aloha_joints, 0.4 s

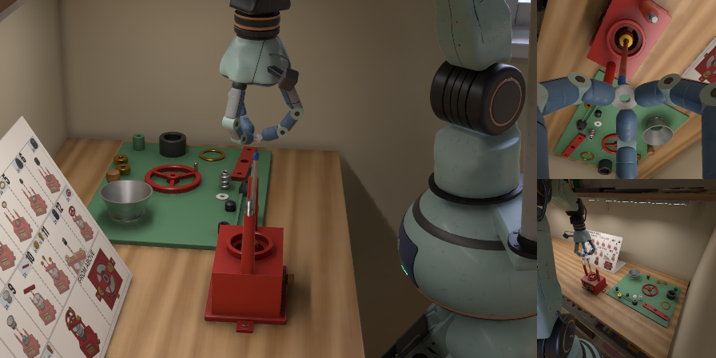R joints -38 6 100 -5 68 40, 340 257 262, -1 0 -100, 100 -1 -1, 18, tips 0 -19 133, 14 8 133, -14 8 132. Torso joints 269. Base. Camera 312 1267 692, 0 -90 -44, -100 -3 4
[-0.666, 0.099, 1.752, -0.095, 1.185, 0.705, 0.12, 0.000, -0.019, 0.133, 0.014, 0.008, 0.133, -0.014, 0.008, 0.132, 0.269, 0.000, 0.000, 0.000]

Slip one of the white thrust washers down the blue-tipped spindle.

[-0.657, 0.085, 1.842, -0.095, 1.064, 0.703, 0.02, 0.000, -0.015, 0.130, 0.009, 0.005, 0.130, -0.009, 0.006, 0.130, 0.269, 0.000, 0.000, 0.000]
